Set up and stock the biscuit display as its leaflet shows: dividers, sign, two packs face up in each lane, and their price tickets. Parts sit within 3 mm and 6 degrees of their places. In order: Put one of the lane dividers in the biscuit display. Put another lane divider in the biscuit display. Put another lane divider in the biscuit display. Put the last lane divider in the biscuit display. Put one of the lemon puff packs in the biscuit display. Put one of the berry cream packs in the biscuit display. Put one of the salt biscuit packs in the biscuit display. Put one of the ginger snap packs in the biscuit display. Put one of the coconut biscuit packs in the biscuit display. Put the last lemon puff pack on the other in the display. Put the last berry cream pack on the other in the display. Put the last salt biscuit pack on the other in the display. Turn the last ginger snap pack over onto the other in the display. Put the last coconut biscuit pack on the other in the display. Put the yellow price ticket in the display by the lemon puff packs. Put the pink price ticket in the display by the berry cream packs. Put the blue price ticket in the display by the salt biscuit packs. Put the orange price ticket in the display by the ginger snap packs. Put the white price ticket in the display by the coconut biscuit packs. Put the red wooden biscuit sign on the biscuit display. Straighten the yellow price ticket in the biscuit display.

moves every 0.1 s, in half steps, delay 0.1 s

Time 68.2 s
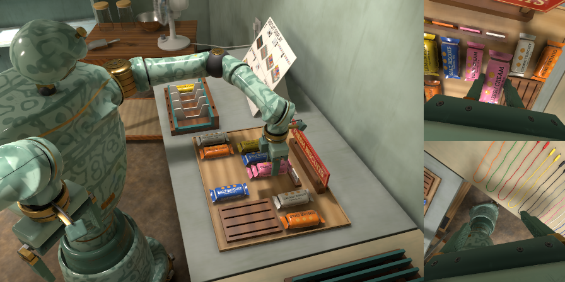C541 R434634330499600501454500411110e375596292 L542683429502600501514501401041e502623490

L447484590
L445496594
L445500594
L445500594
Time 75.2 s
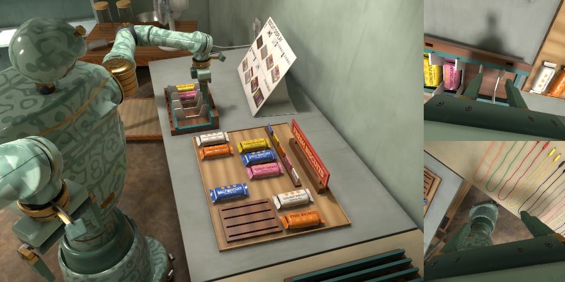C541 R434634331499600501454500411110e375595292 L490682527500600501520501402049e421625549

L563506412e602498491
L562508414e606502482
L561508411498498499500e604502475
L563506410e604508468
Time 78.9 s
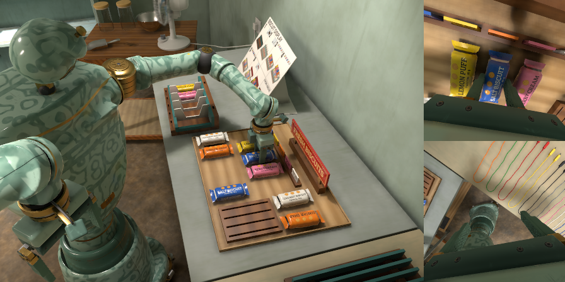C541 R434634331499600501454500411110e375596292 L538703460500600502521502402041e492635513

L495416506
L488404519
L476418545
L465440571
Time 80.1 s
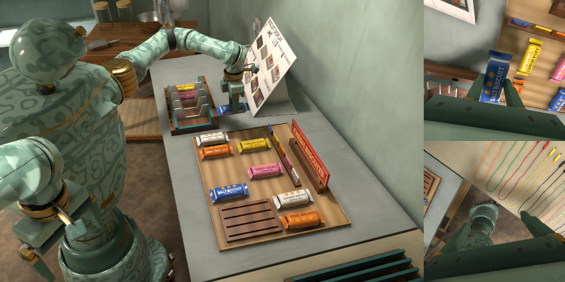C541 R434634331499600501454500411110e375596292 L515679501500600500520500402041e459625543

L433500587502502501500e398506529
L428498583e400506520
L423498577e395508514
L418500573500500500500e391510506
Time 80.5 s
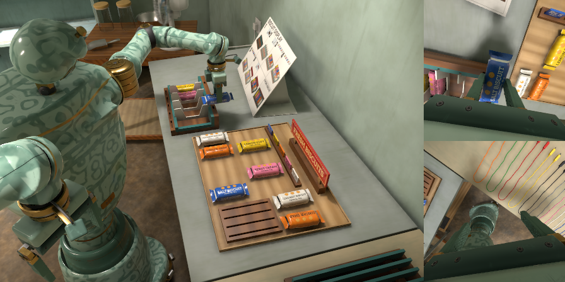C541 R434634331499600501454500411110e375596292 L500678520500600500519500402041e437627549

L419500569e395512497
L417502568e396512489
L418504563502500501500e408514483
L424508558e413518480
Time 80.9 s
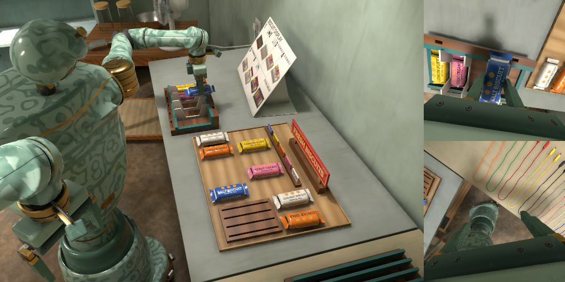C541 R434634330499600501454500411110e375596292 L482679534501600500519500402041e413630548

L443514542e442520481
L464520528
L484514515
L494504505
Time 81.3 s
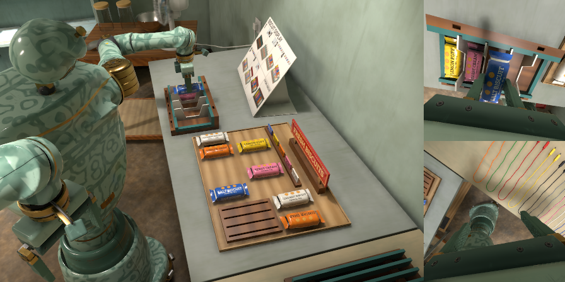C541 R434634331499600501454500411110e375596292 L471682542500600500519500402041e399634544

hold
hold
L500510500
L499524502500502503500
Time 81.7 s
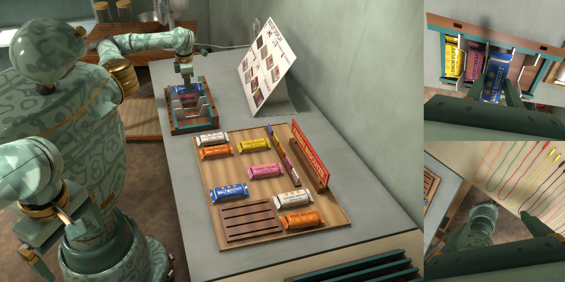C541 R434634331499600501454500411110e375596292 L471683543500600500519500402041e399634544

L500538503
L502548501500500500500e502540494
L500552500e497548490
L498550499
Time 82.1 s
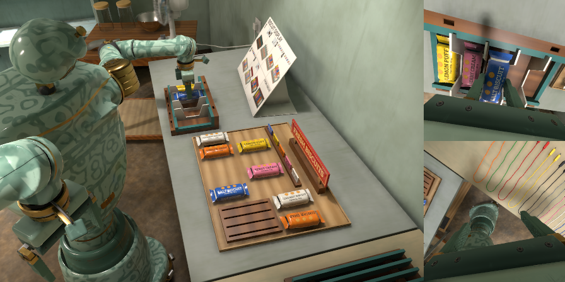C541 R434634331499600501454500411110e375596292 L471692543499600500519500402041e399639544

L500540500
L500528500
L500518500e497496500
L499510502e498486503
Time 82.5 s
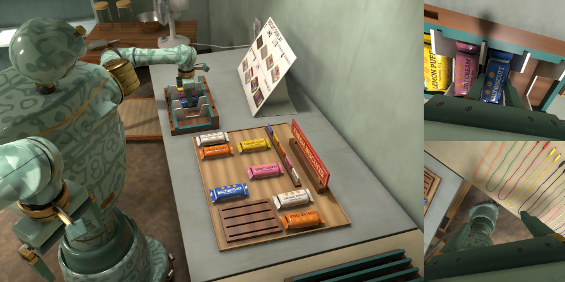C541 R434634331499600501454500411110e375595292 L471700543499600500519500402041e399646542

L498504499
hold
hold
hold
L499500502500500500508
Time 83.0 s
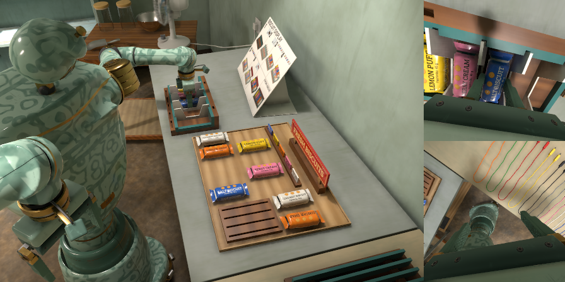C541 R434634331499600501454500411110e375596292 L471701543499600500519501402041e399644542

hold
L500498500
hold
hold
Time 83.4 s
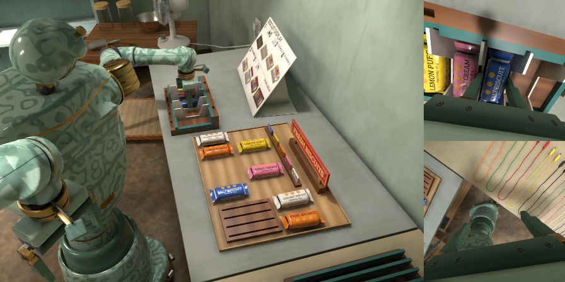C541 R434634331499600501454500411110e375596292 L471701543499600500519500402049e399644542

hold
L500486500e499482504
L500460500e497450510
L500436497e502436511
L502416494e506436509
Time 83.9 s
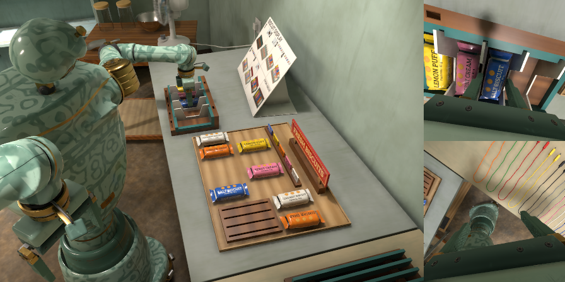C541 R434634331499600501454500411110e375595292 L471697543499600500519501402049e399639544

L512420474e513442510
L529446442e539454514
L543476420e557470518
L547496410e571482518
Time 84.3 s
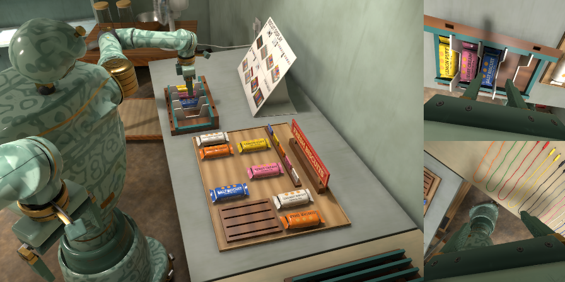C541 R434634331499600501454500411110e375595292 L474682537499600501519501402049e403626546

L547506408e581490515
L544510408e586492512
L542512407e592496507
L541510406498500499500e597500500
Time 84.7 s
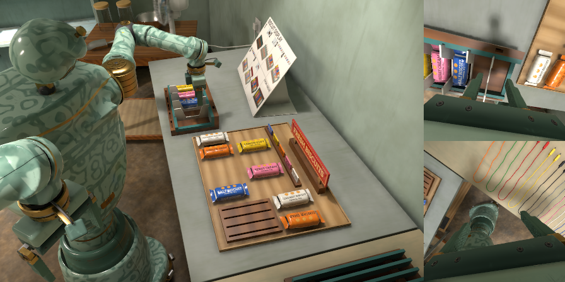C541 R434634331499600501454500411110e375596292 L484682517499600501519501402049e421623549

L536510402e599502494
L532512404e601504485
L529512402e606508475
L525512399e606514469
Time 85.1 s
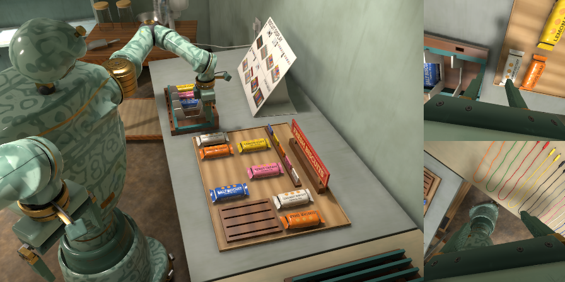C541 R434634331499600501454500411110e375596292 L493685496500600501519501402049e443623548

L523514405
L521518411498498499500
L517524428
L510528453
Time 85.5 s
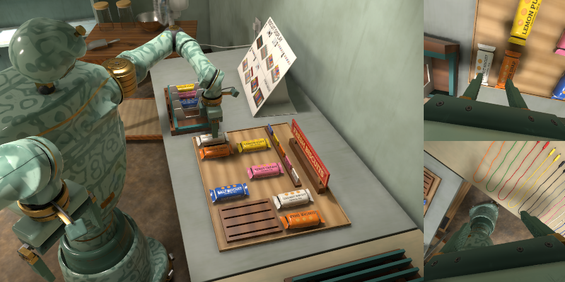C541 R434634331499600501454500411110e375595292 L498689475500600501519501402049e466626539

L505524476
hold
hold
hold
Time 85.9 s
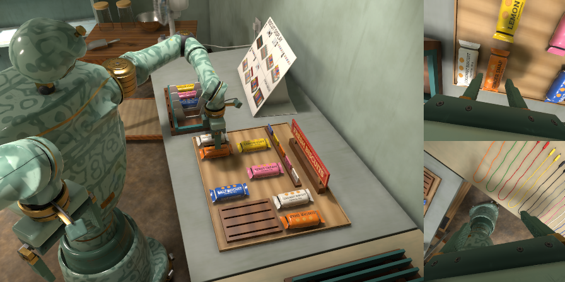C541 R434634331499600501454500411110e375595292 L500693469500600501520501402049e472628534

hold
L500516500499500502507
L501534498
L501538498
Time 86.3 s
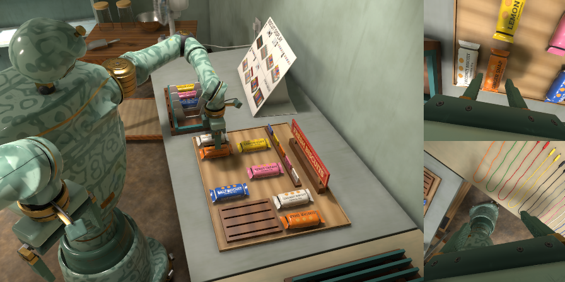C541 R434634330499600501454500411110e375595292 L500694469500600500520500402049e472628534

L500536500
L499528502
L499518502
hold
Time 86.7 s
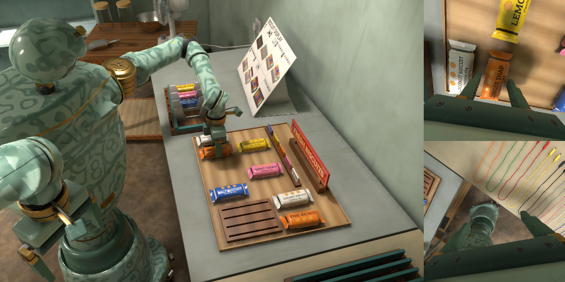C541 R434634330499600501454500411110e375595292 L500702469499600500520501402056e474630533

L500502500
hold
hold
L499500502498500499483
hold
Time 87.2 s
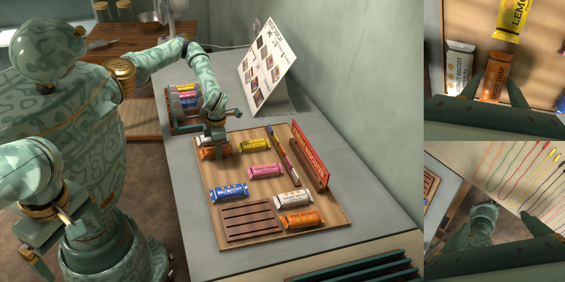C541 R434634331499600501454500411110e375595292 L500704469499600500520500402056e474630533

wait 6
L498500499
hold
hold
hold
L498470499
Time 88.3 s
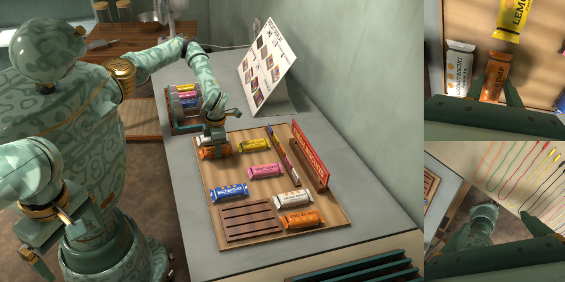C541 R434634331499600501454500411110e375595292 L500704469500600500520500402041e473630533

L499438502
L497412510
L492404524
L485416554
